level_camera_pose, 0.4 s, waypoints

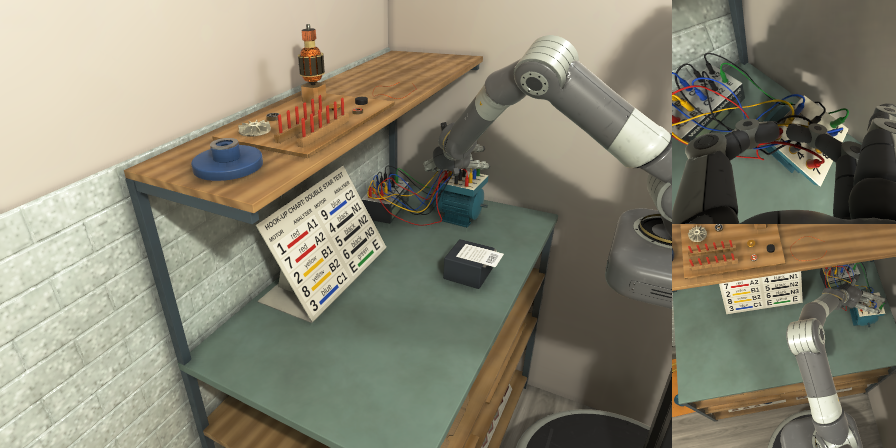R 327 699 1583, 7 61 79, 99 -15 3, 8, tips 0 -18 156, 30 119 162, 0 13 157, -30 122 159. Base. Camera 910, -3 49 87, 100 6 0
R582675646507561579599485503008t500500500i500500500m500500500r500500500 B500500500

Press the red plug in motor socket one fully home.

R582678647507561579599485503013t500499502i500505496m500504503r500503497
